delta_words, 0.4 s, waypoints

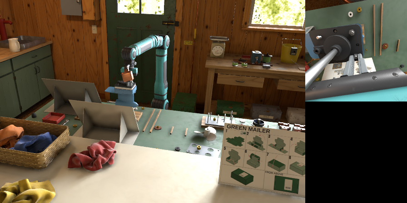R -150 685 1795, 1 100 0, 99 -1 -14, 13. Base. Camera 967, 1 41 91, 100 -2 0

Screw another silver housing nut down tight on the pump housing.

R right 2 ccw 9 tipleft 1 open 15 B500500500
